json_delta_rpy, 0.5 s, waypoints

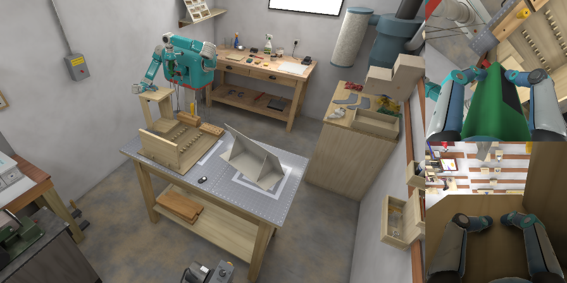R 444 62 1254, -13 98 14, -70 -19 69, 21, tips 0 -16 120, 17 0 122, 0 19 123, -18 0 122. L 333 140 1415, 3 1 -100, -14 99 1, 35, tips 0 25 121, 25 0 122, 0 -23 121, -23 0 121. Base. Camera 1525 1388 2123, -62 -46 -63, -59 81 0

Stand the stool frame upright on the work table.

{"right": {"position": {"x": 2.6, "y": -22.0, "z": 25.8}, "rotation": {"roll": -1.4, "pitch": 0.8, "yaw": 0.1}, "grip": 0.05, "thumb": {"thumb_x": 0.0, "thumb_y": 27.4, "thumb_z": -21.3}, "index": {"index_x": -39.1, "index_y": -1.0, "index_z": -36.0}, "middle": {"middle_x": 1.0, "middle_y": -40.9, "middle_z": -38.0}, "ring": {"ring_x": 40.0, "ring_y": -1.0, "ring_z": -36.0}}, "left": {"position": {"x": -13.0, "y": 20.8, "z": -35.6}, "rotation": {"roll": -1.7, "pitch": 0.4, "yaw": -14.6}, "grip": 0.16, "thumb": {"thumb_x": 0.0, "thumb_y": -31.0, "thumb_z": -20.7}, "index": {"index_x": -42.1, "index_y": 0.0, "index_z": -33.1}, "middle": {"middle_x": 0.0, "middle_y": 39.9, "middle_z": -30.9}, "ring": {"ring_x": 39.8, "ring_y": 0.0, "ring_z": -31.8}}}
